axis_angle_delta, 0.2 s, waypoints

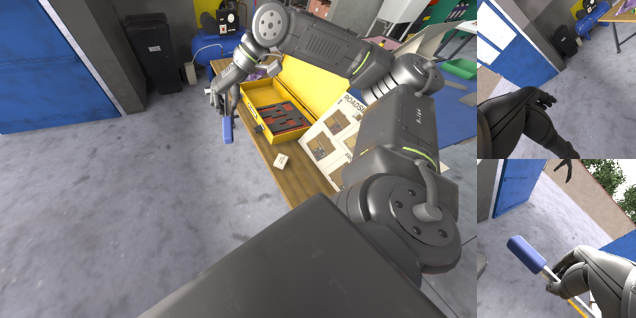R 442 -199 1141, 0 0 -100, 34 94 0, 9, tips 13 28 105, 19 50 106, 4 49 105, -11 47 103, -23 45 92. L 379 413 1221, 0 0 -100, -100 0 0, 81, tips 13 10 103, 18 -89 104, 3 -89 105, -11 -90 102, -24 -88 86. Base. Head -31 54. Camera 119 -38 1413, 50 -31 -81, -52 -85 0

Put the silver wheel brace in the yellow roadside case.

right position: -0.2 0.0 0.4; rotation: 0.00 -0.13 -0.99 0.5; gripper: 0.0; thumb: -0.2 1.3 -0.4; index: -0.1 -1.0 -0.4; middle: -0.1 -0.4 -0.2; ring: 0.0 -0.4 -0.2; little: 0.0 0.0 0.0
left position: -0.2 0.0 0.0; rotation: 0.15 -0.97 0.17 0.2
base: 9.1 0.9 -1.2
